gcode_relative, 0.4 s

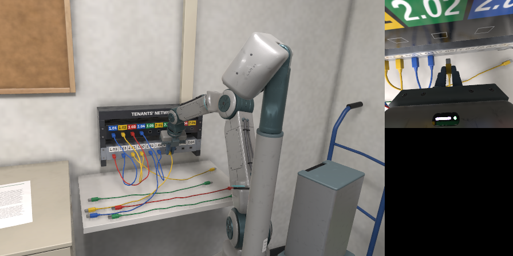R 663 -127 131, 41 -12 -91, -29 -96 -1, 13. Base. Camera -416 627 660, 74 -61 -30, -62 -78 5

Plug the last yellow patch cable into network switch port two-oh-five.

G91 G1 X9.2 Y-2.4 Z0.0 A-0.7 B0.1 C0.5 S0.0
